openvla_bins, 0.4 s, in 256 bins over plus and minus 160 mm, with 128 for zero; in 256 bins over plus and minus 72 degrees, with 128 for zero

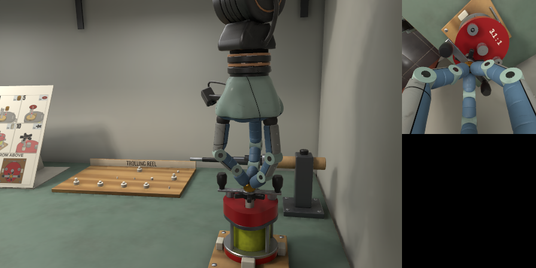R 72 64 493, 4 98 20, 99 -7 14, 4, tips 0 -8 144, 9 5 145, -9 6 145. Base. Camera 309, -3 -98 -20

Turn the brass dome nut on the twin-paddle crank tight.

128 128 128 128 139 131 55 128 128 128 128 128 128 128 128 128 128 128 128
